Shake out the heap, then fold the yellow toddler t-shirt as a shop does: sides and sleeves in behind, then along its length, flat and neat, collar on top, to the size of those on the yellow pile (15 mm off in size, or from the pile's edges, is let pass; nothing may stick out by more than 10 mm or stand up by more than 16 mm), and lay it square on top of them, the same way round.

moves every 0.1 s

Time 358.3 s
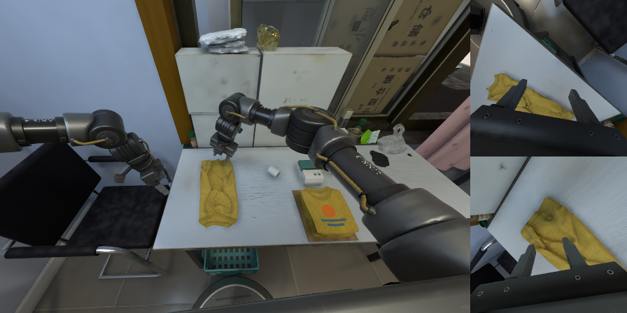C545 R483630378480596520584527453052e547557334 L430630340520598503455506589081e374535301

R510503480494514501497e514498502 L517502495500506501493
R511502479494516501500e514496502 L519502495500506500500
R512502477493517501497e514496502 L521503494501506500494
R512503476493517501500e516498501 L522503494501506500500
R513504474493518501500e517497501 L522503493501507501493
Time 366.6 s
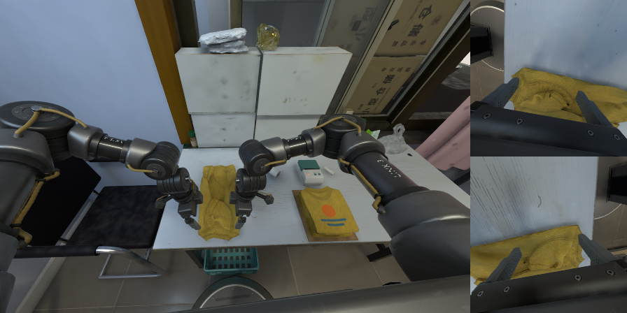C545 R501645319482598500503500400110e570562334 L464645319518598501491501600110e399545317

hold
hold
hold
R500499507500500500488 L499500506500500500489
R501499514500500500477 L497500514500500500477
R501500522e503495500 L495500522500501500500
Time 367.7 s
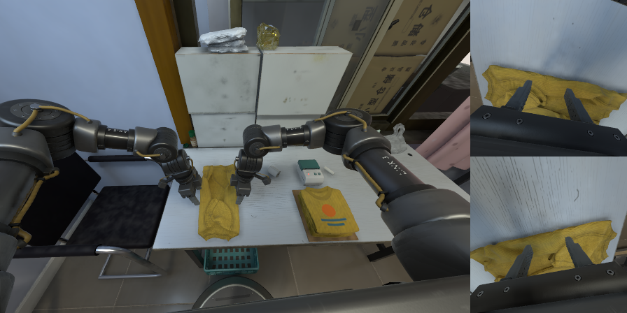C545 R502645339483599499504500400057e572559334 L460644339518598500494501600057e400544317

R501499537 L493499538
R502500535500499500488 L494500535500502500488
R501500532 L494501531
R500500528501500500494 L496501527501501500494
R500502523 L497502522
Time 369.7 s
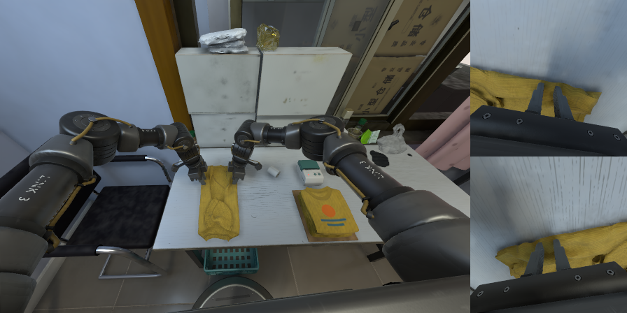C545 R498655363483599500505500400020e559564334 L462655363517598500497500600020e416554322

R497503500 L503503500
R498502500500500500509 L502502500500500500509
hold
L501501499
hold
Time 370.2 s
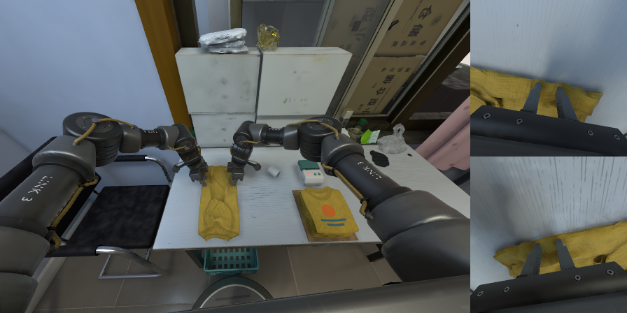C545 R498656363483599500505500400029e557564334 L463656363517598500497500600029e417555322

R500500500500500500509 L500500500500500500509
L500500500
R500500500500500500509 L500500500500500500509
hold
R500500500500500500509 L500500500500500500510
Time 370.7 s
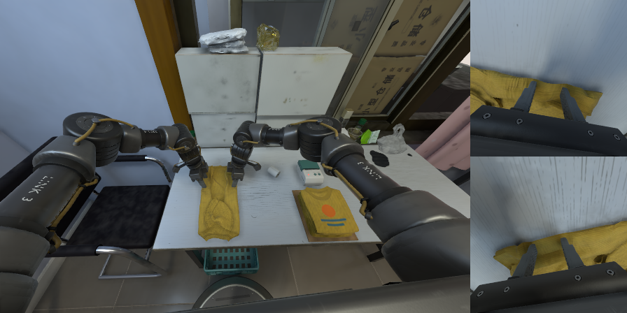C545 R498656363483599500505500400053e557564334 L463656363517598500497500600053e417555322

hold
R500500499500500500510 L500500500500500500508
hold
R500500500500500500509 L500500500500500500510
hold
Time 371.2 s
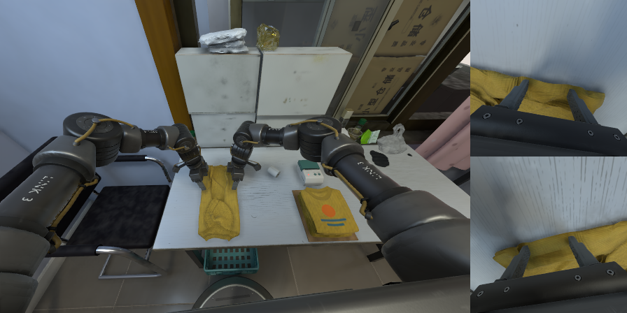C545 R498656363483599500505500400075e557564334 L463656363517598500497501600074e417555322

R500500500500500500508 L500500500500500500508
hold
R500500500500500500509 L500500500500500500509
hold
R500500500500500500510 L500500499500500500510
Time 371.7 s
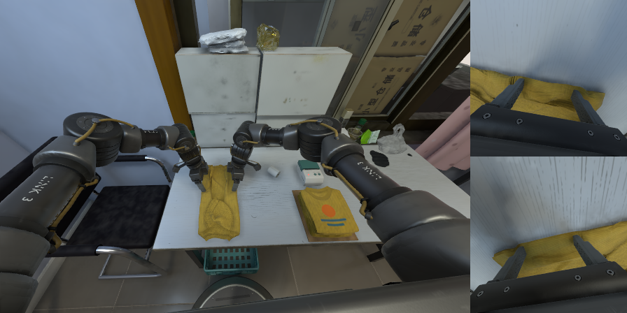C545 R498656363483599499505500400098e557564334 L463656363517598500497501600098e417555322

hold
R500500500500500500509 L500500500500500500509
hold
R500499500 L500499500
R500496499 L500496500
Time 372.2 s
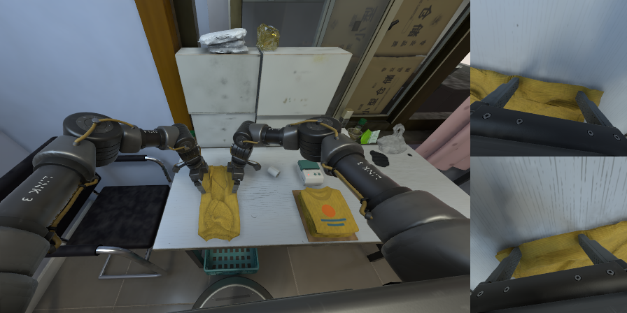C545 R498656363483599499505500400110e557564334 L463656363517598500497501600110e417555322

R500491499 L500491500e499491500
R500487500 L500487500e499486499
R500484500 L500483500e497487500
R500483500 L500483499e496488500
R500483500 L500482500
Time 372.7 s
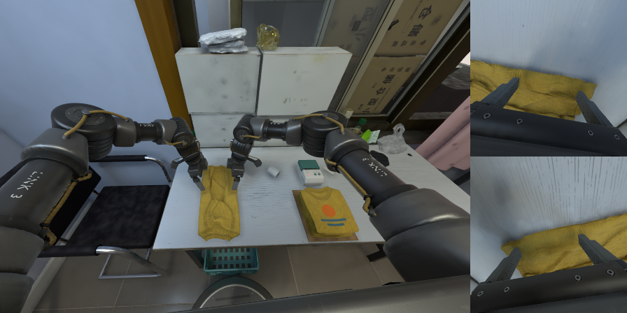C545 R498649363483599500505500400110e559560334 L463649363517598500497500600110e416549322

R500484500 L500485500
R500488499 L500488500
R500493500 L500494499
hold
hold
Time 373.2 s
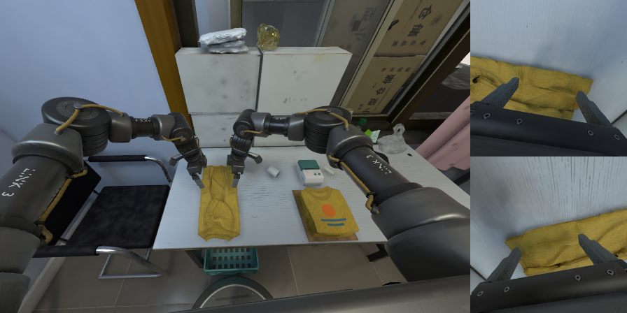C545 R498645363483599499505500400110e560557335 L463645363517598500497501600110e415546321

hold
R502499500500500501492 L502499495500500501487
R504499500500500502483 L504498489500500501473
R506498501500501503500 L506497483500501501500
R507497502500501503480 L507498479500501501471
R508496502500500503500 L508498475500501502500
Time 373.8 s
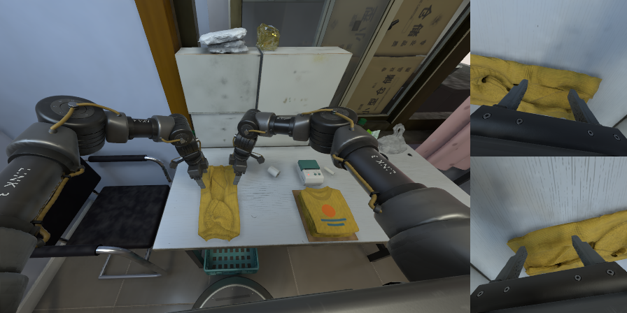C545 R499644364480598500504500400085e564558335 L465644357516599500498500600070e413545321

R509496502500500503492 L509498473500500502486
R510496502500501504500 L510497471500500502500
R510497502500501504491e517497500 L510497470500500502486e501494500
R510497502500500504500 L510497469500501502500
R510497503500500504492 L510498470500501502487
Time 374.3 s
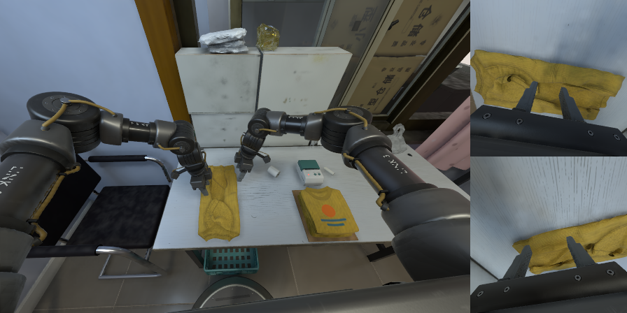C545 R504643365474596500504501400068e572557335 L469643343512599500498500600043e412543321

R509497503500500504500 L510499472
R508498503499501504490 L510499475500500501494
R506499503499501504500 L510501477
R505500504500500504490 L510504479499500501494
R505500504500500503500 L510507480
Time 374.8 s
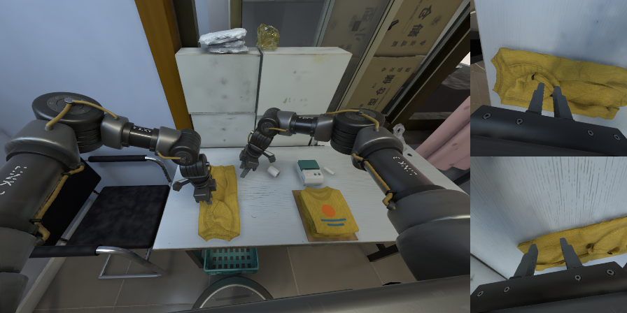C545 R508642367467594499503500400040e579558334 L474643330511599500498500600018e415543321

R505500505500500503491 L510509481500500500494e510505502
R504500504500500503500 L508509484
R503500503500500503497 L506509488
R501499502 L503509493
R500500501500500501497 L500511497
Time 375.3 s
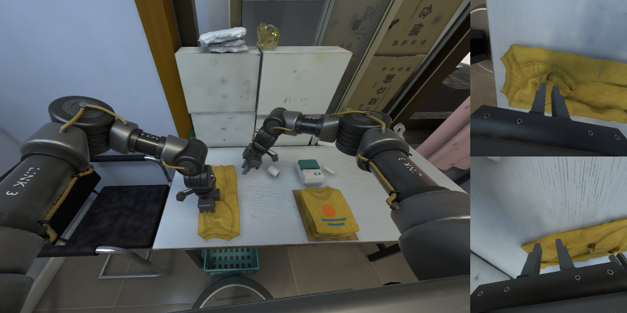C545 R510641369463593499503500400028e582559333 L478647323510599501498500600012e418546322

L497511499
L496511500
L496511500
R500500500500500500495 L496510500
L497508500
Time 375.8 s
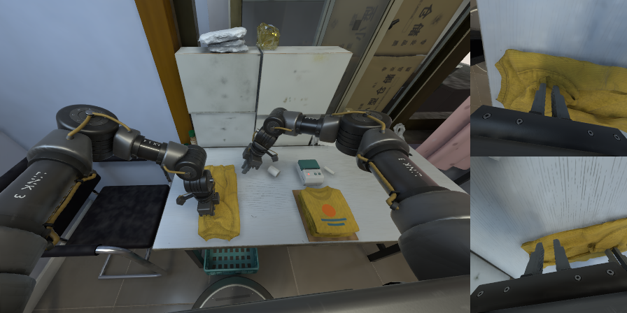C545 R509641369462593499503501400020e582559333 L476653323510599500498500600012e417551322

L497506500500500500510
L498504500
hold
hold
L500500500500500500509
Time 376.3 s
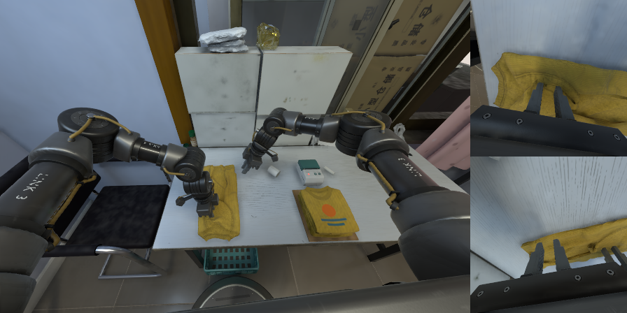C545 R509641369462593499503500400020e582559333 L475655323510599500498500600022e417552322

hold
L500500500500500500510
hold
L500500499500500500510
hold
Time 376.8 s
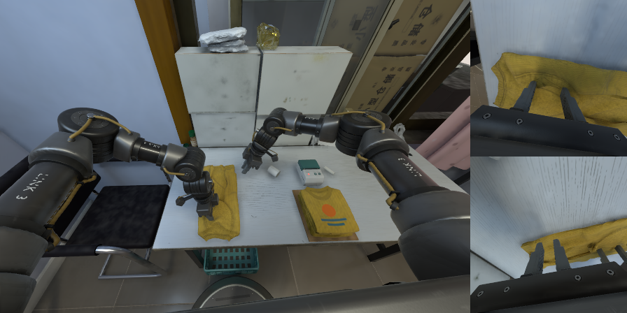C545 R509641369462593499503500400020e582559333 L475655323510599500498500600051e417552322

L500500500500500500510
L500500500
L500500500500500500509
hold
L500500500500500500510
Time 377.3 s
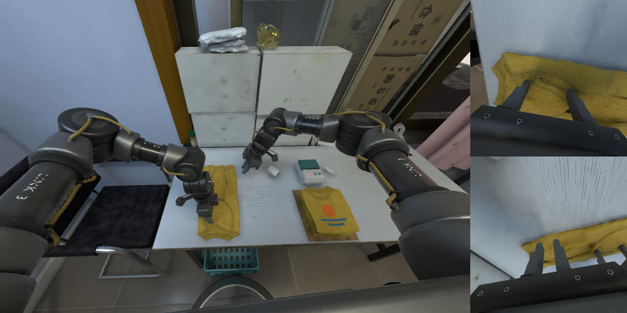C545 R509641369462593499503500400020e582559333 L475655323510599500498500600070e417552322

hold
L500500500500500500510
hold
hold
L500495500
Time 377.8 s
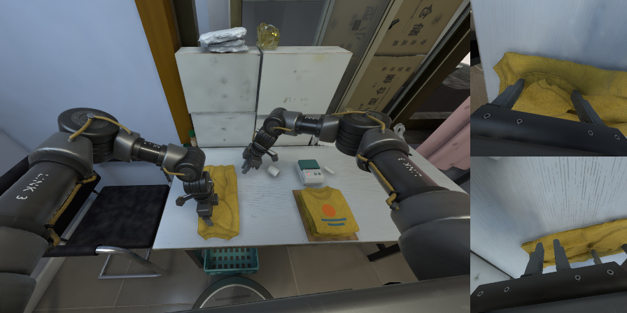C545 R509641369462593499503500400020e582559333 L475655323510599500498500600090e417552322

L500488500
L500482500
R500499499 L500480500
L499481499
L499484500
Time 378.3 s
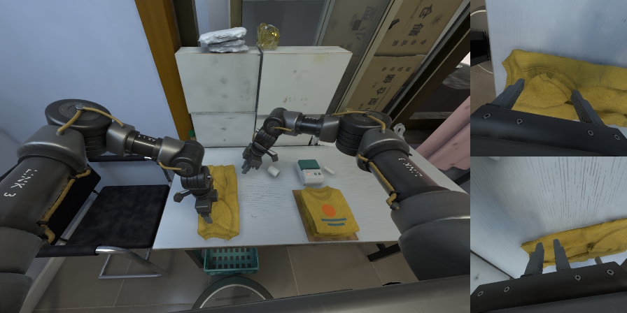C545 R509641369462593499503500400020e582559333 L475647323510599500498500600090e416546322

L500490500
hold
hold
hold
R498500500 L499500506500500499491e499496500
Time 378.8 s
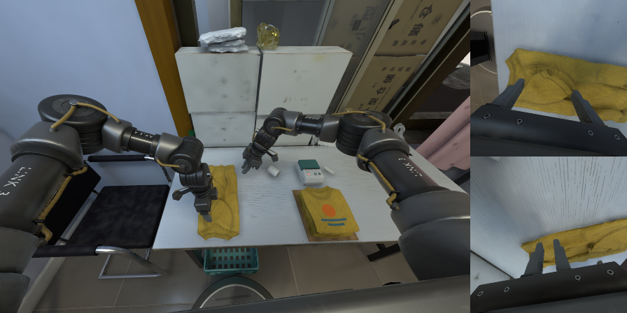C545 R509641369462593499503500400020e582559333 L475645323511599500498500600090e415545321

R496501500 L497500512500500498482e493497499
R493502500500500499500 L496500519500500496500
R491503499 L495501524500500496481
R489501500 L495500529500500495500
R489501500 L494500532500500495491
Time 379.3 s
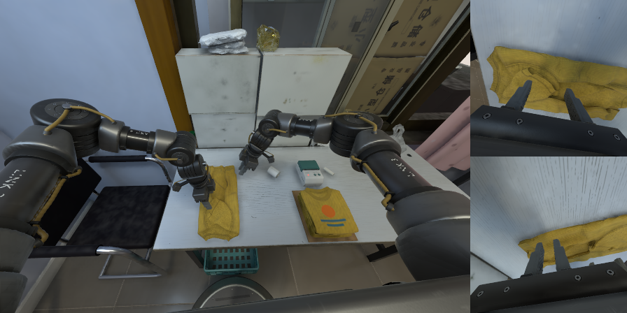C545 R506643368463593499503500400020e579560333 L473646334517599500498500600057e411546320

R488502500500501499500 L494500534500500495500
R487502500 L493500536501500495492
R486503499 L492501537501500495500
R487503500500500499500 L492500537501500494491e498502500
R486503499 L493500536500500494500
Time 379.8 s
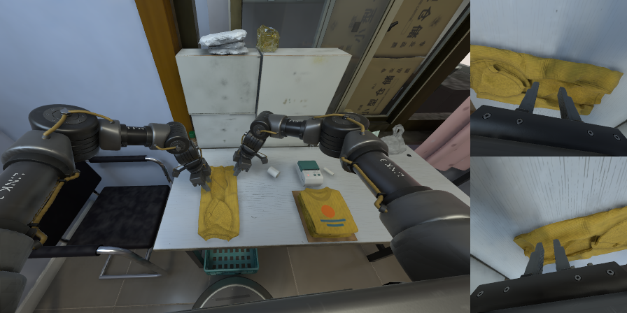C545 R499645368465594499502500400020e572562334 L470647353526596500499500600037e408549320

R487503499 L494500534500500495492
R488504499500501499500 L495501530500500496500
R490503500 L495500527501500496491
R491503500 L496501522501500496500
R492504500 L497501516501500497500
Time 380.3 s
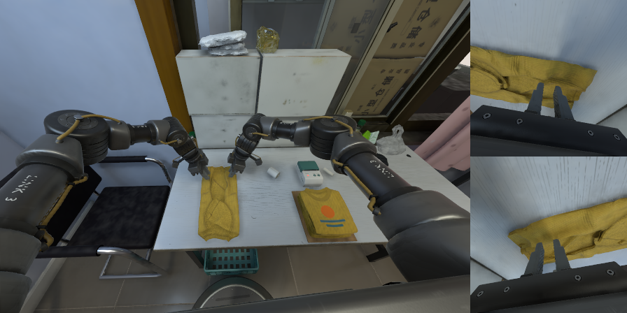C545 R493648368466594500501500400020e565563334 L467648366533594500499500600020e411552320

R494505500 L499503509
R496507499 L501505504
R498509500 L502509500
R497511500 L503510500
R497512500 L502512499
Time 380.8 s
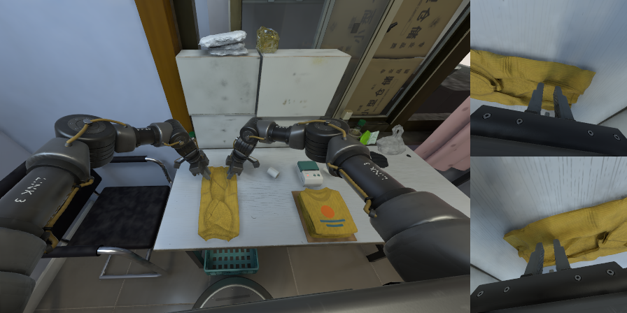C545 R491652368465594499501500400020e562566334 L468651368534594500499500600020e413555321

R497512499 L503513500
R498511500 L503512500
R498510500 L503511500
R499509500 L502509500
R499507499500500500511 L501507500500500500510
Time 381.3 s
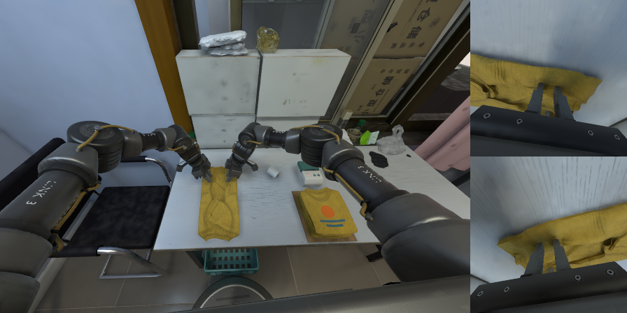C545 R490657368466594499501500400020e560569333 L469657368534594500499500600020e416560321

L501504500
hold
hold
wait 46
R500500500500500500510 L500500500500500500510
hold
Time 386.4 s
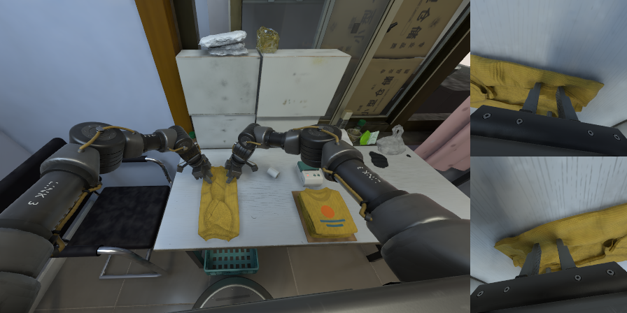C545 R490658368466594500501500400031e559570333 L469658368534594500499500600030e416561321

hold
hold
R500500500500500500510 L500500500500500500510
hold
R500500500500500500510 L500500500500500500510
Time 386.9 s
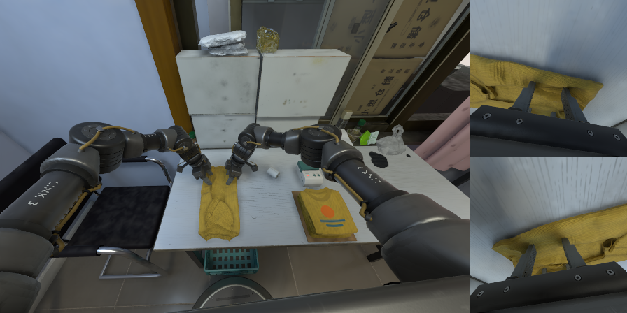C545 R490658368466594499501500400050e559570333 L469658368534594500499500600050e416561321

hold
R500501501500500500510 L500500500500500500510
hold
R500500500500500500509 L500500500500500500510
hold
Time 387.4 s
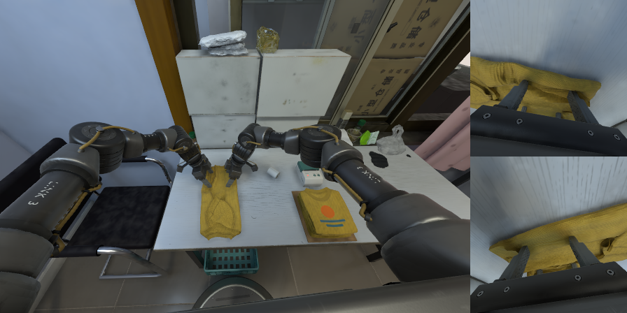C545 R490658368466594499501500400079e559570333 L469658368534594500499500600080e416561321

R500500500500500500511 L500500500500500500510
hold
R500501500500500500510 L500500500500500500510
hold
R500500500500500500510 L500500500500500500510
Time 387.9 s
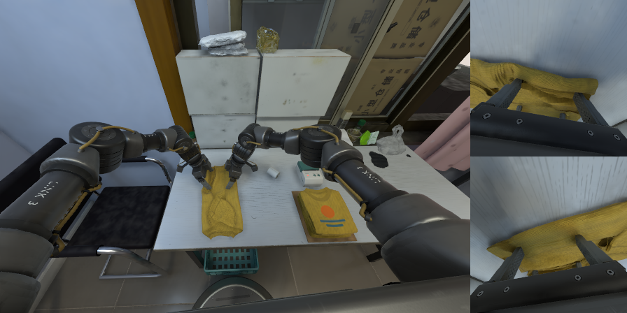C545 R490658368466594500501500400100e559570333 L469657368534594500499500600100e416561321

hold
R500499500
R501495500 L499495499
R502489500 L499489499
R503483500 L498483500
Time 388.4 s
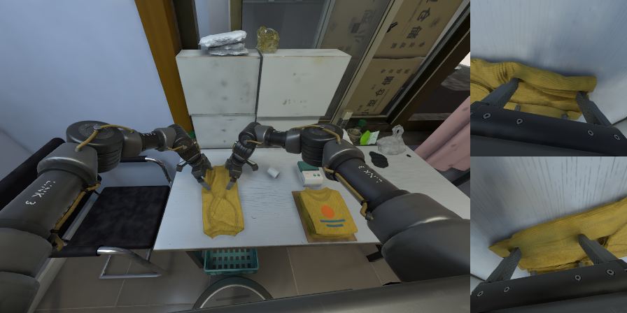C545 R491656368466594500501500400110e560568333 L469656368534594500499500600110e415559321

R503479500 L497479500
R505479500 L497479500
R504481501500500499482 L497480500500500500482
R505484504 L495484505500500501500
R505488510500500498465 L493488510500500502465
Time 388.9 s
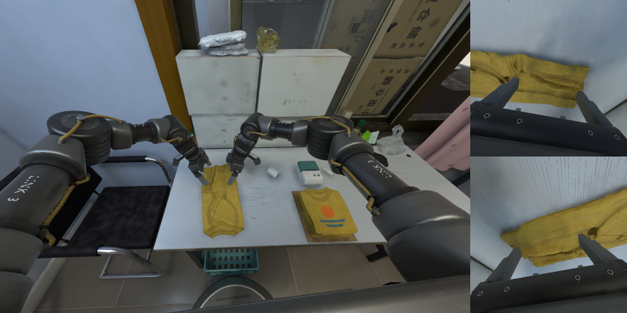C545 R493646369466594500501500400109e563563334 L467646369534594501499500600105e412553321

R506490516500500497500 L492490516499500503500
R506492519500500495463 L492492519499500504467
R506492521500500495500 L492492521500500505500
R506492521500500495474 L491493521500500505479
R505494518500500496500 L493494518500500504500
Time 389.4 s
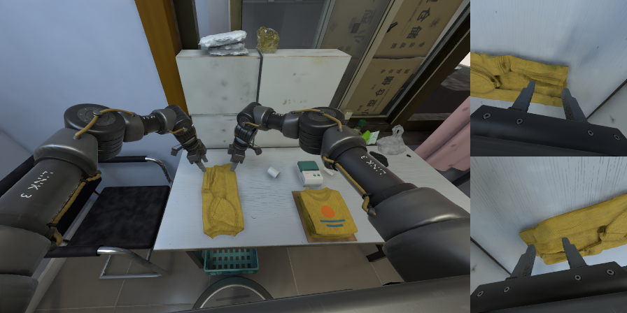C545 R496642378473596499501500400044e554557334 L463642378527596500499500600044e422550323

R504495514500500497500 L495495514500500503500
R502497508500500498500 L497497508
hold
hold
R500500500
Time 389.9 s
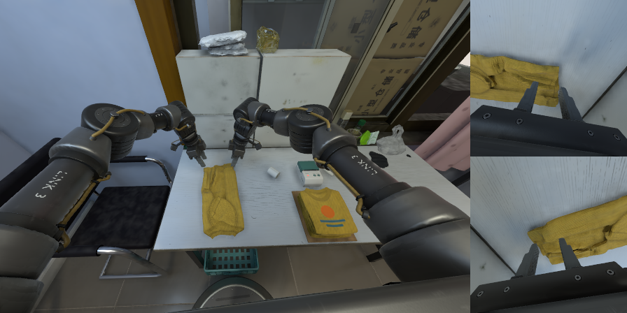C545 R497641382476597499501500400040e548556334 L462640382525597500499500600040e428550323

hold
hold
R501501493500499499497 L500501494500499501500
R502503485501499499493 L501502486500498502500
R503504478501498498500 L501503478500498502500
R504505472500498498497 L502504473500498503503
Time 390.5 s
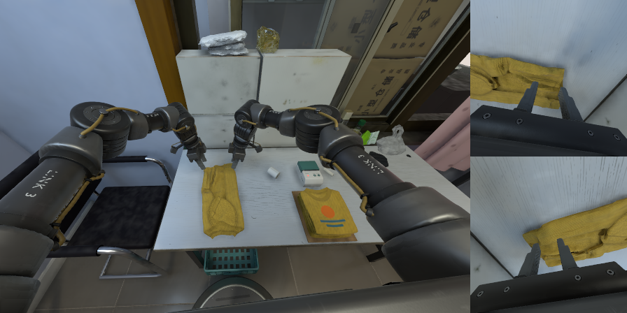C545 R498642377477597500503501400033e554556334 L462641377523597500497500600040e422549323

R504505468500497497500 L502505469499497503500
R505506465500497497497 L502506466499497503500
R505506464501497497500 L502507464499497503500
R505507464501497497496 L503507464499497503500
R505508466500497497500 L502508467499497502500
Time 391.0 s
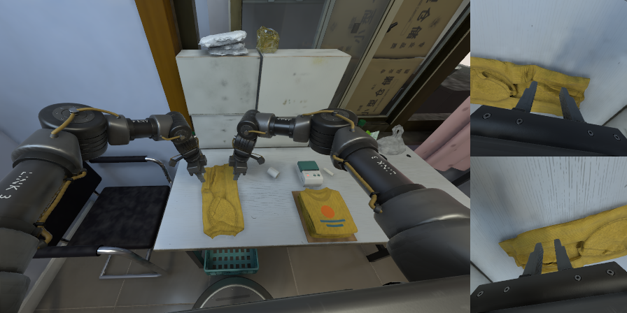C545 R500645360482598500508502400023e564559335 L463645360517599501492501600043e411549321

R504508470500497497497 L502508470499498502500
R503508475 L501508475499498502500
R503508481500498498500 L501507482499498502500
R502509489 L501509489
R501510496 L501510496
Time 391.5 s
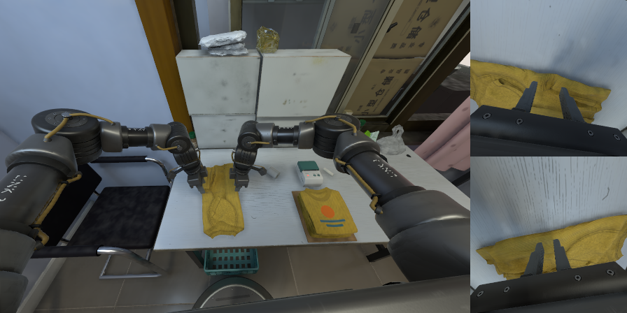C545 R501649349486599500512502401020e567562334 L463649349514599500488501599043e408551320

R500511500 L500512499
R500512500 L499512500
R500512500 L500512500
R500512499 L501512500
R500512500 L501512500e504504501
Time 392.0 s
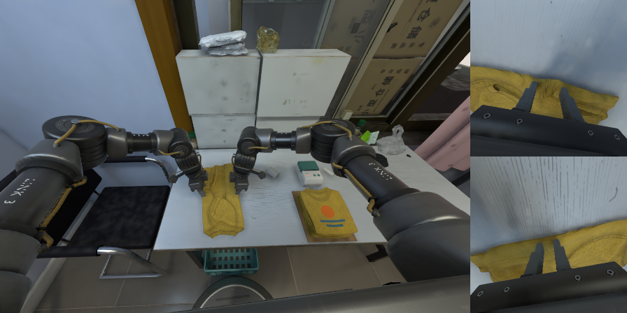C545 R501655349486599500512501401020e566566334 L464655349514599500488502599043e409556320

R500511500e498505501 L500511500e503504500
R500508500 L499508500
R500505500 L499506500500500500505
hold
R500502500
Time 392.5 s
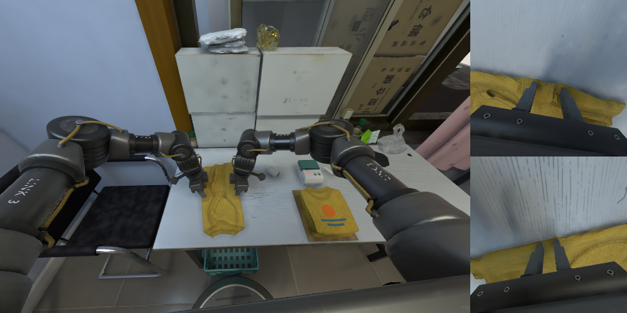C545 R501657349486599500512501401020e566566334 L463657349514599500488502599047e410556320

L500501500
hold
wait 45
L500501500500500500503
hold
L500501500500500500506
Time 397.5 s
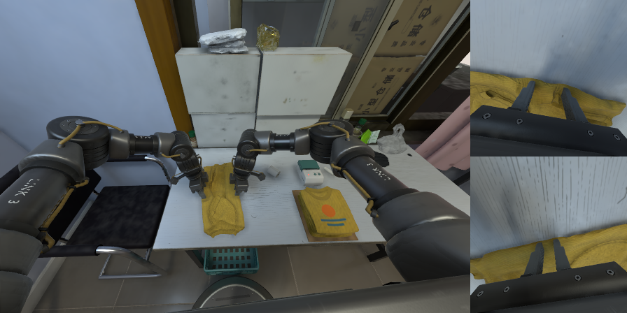C545 R501657349486599500512502401020e565566334 L463657349514599500488501599054e410556320

hold
L500501500500500500503
hold
L500501500500500500504
hold
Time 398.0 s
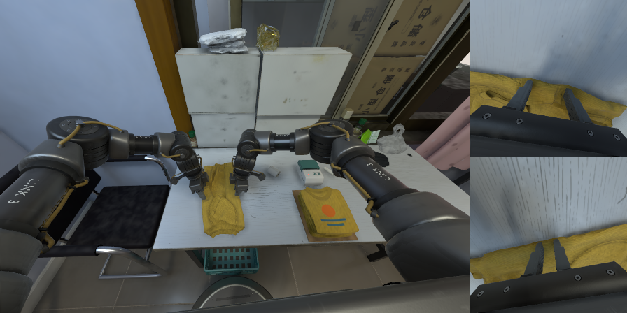C545 R501657349486599500512502401020e565566334 L463657349514599501488501599061e410556320

R500500500 L500499500
R500495500 L500494500
R500488500 L500488500
R500481500 L500482499
R500478499 L500478499
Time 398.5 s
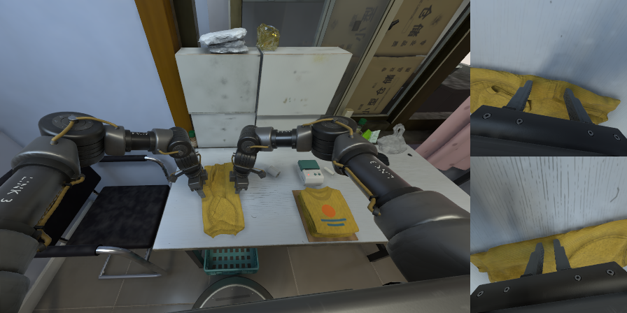C545 R501652349486599500512502401020e566564334 L463651349514599501488501599061e409553320

R500478500 L501477500
R500480502500500500503 L501480501499500500496
R499486508500500501500 L500486507
R497491515500500502506 L500491513500500499493
R494494524500499504500 L501494521500499498500
